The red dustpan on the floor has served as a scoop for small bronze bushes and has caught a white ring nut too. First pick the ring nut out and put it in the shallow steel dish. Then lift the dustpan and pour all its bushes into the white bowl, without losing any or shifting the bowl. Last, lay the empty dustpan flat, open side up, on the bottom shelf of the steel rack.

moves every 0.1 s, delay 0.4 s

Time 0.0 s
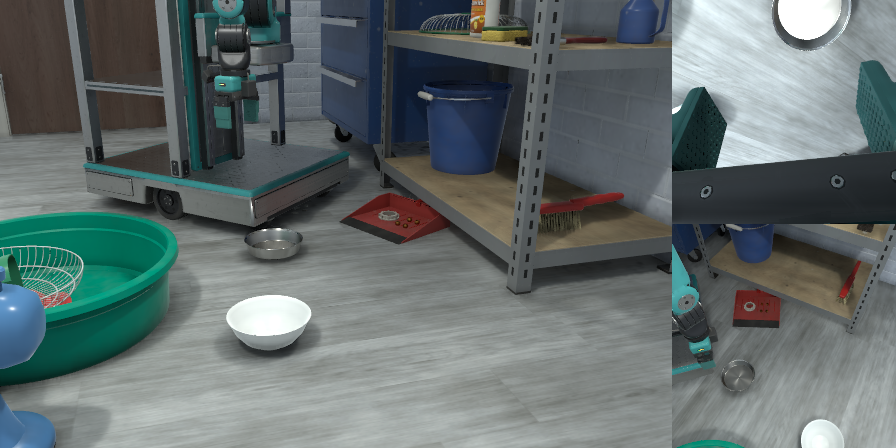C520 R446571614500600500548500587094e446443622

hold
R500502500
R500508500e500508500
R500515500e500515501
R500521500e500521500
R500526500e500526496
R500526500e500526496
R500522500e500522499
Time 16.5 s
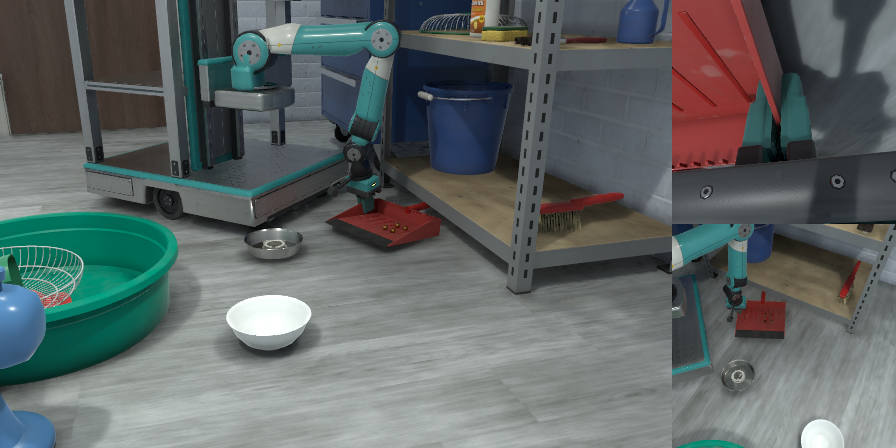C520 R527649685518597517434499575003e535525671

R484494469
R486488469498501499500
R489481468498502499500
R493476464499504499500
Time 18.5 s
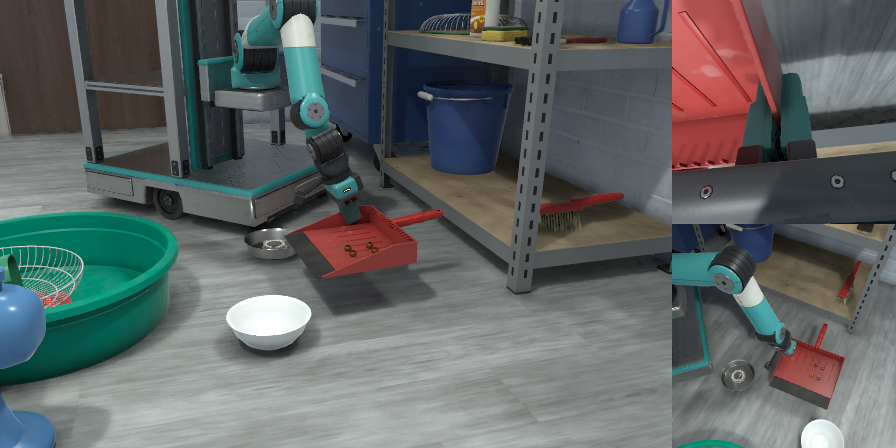C520 R515623589534593512468499595003e481505609

R502507452498508498500
R502506465498506498500
R501504477498504498500
R501501488
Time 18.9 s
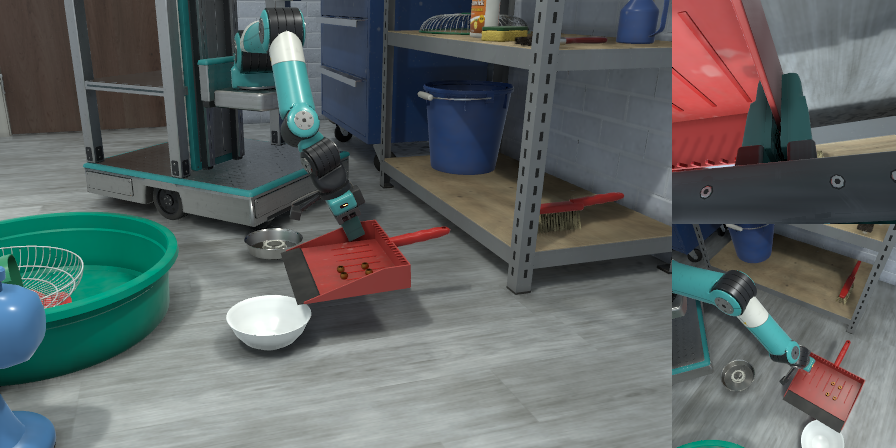C520 R516625564539591509480499598003e475517603

hold
R501499499
hold
hold
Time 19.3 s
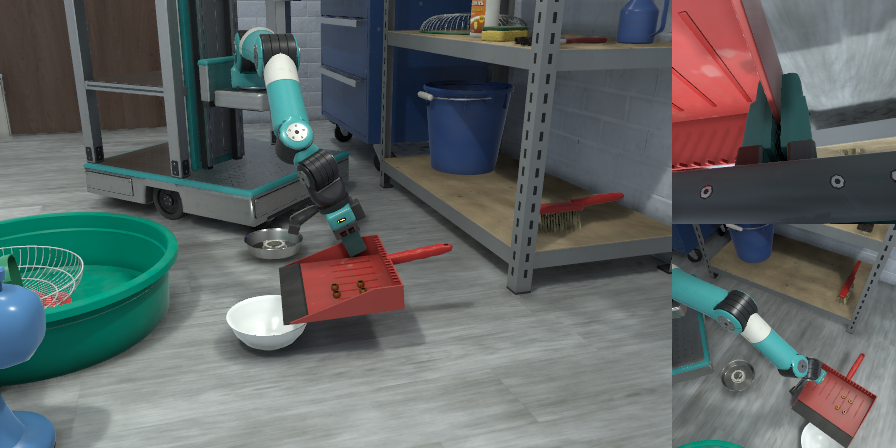C520 R517627552542591505488500599003e472531600

hold
hold
R500499498
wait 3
R503499497499502499500
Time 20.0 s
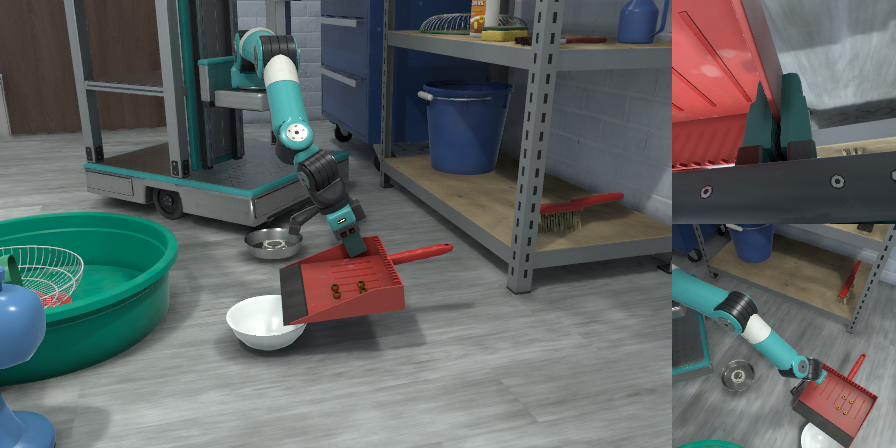C520 R517627551542591505488500599003e472531600

R505497494499504496500
R508495488499507493500
R511493482499510490500
R512492480499512488500
R511490479498513487500
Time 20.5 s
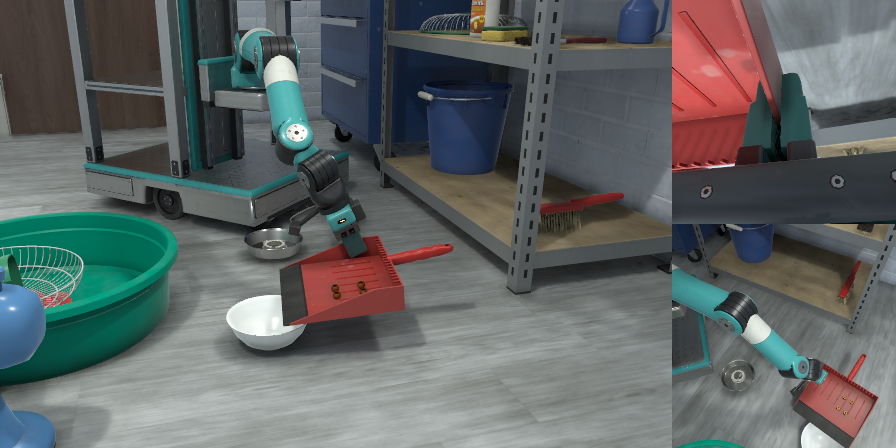C520 R517627551543590505489500599003e472532600

R508488480498512488500
R505487482497511488500
R500486487497507488500
R496486494497504487500
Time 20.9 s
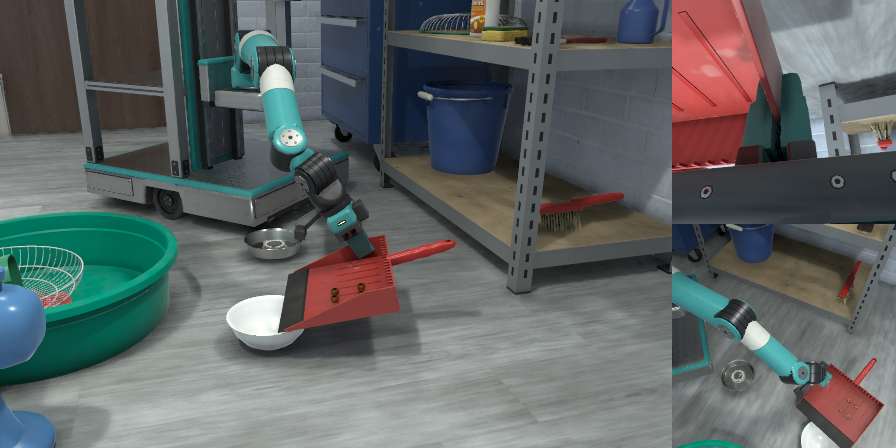C520 R521625544555584498503500600003e469538600

R492485498497502487500
R490486502497500487500
R488486502497500487500
R488486503498500487500
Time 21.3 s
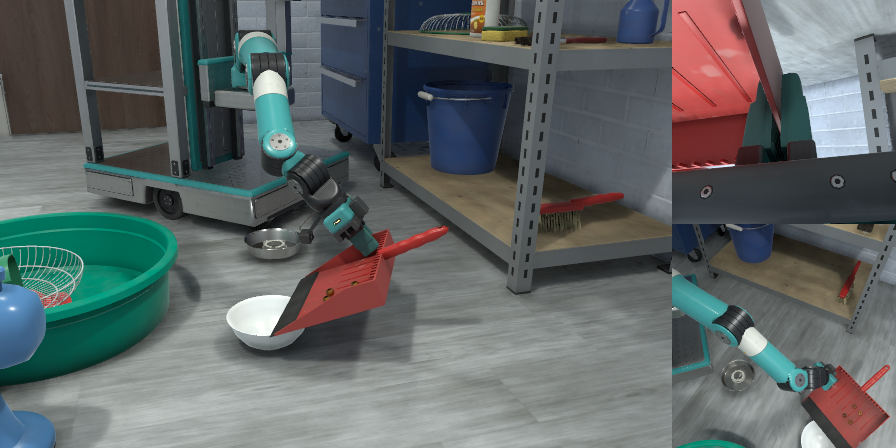C520 R524620537567573487518501598003e466541599

R488487503498499487500
R487488503498499487500
R486488503497500486500
R486488503498500487500
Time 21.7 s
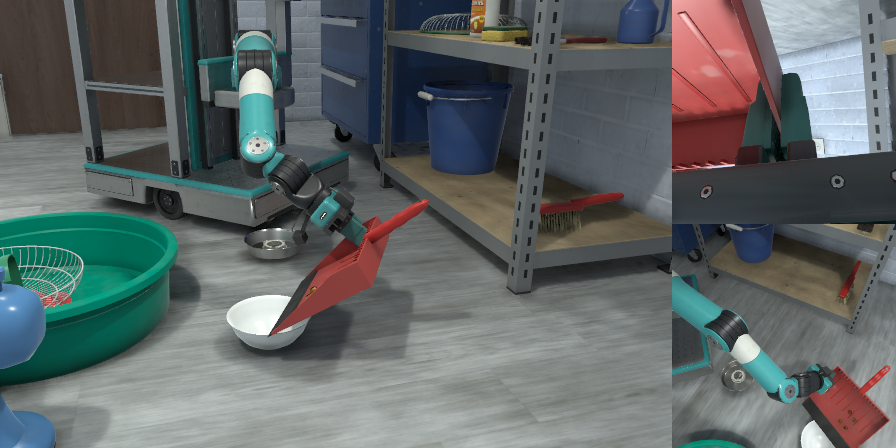C520 R520614537579559483520502598003e459539598

R486489503498500487500
R487491504498500488500
R490493503498500491500
R493496502499500494500
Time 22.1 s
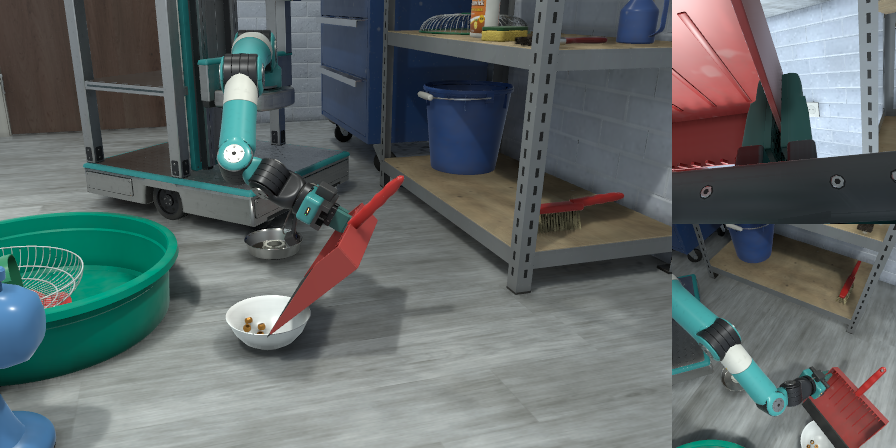C520 R514608538588544482519502598003e452541598

R497498501500500496500
hold
R500500500
hold
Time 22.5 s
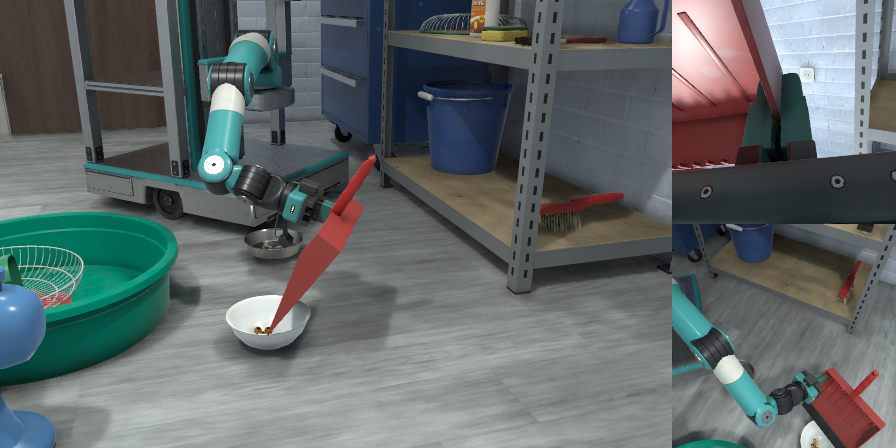C520 R509604540594529481520502598003e446546598

R501500500501499500500
R504497501501499503500
R508494505501498507500
R513489516501494511500
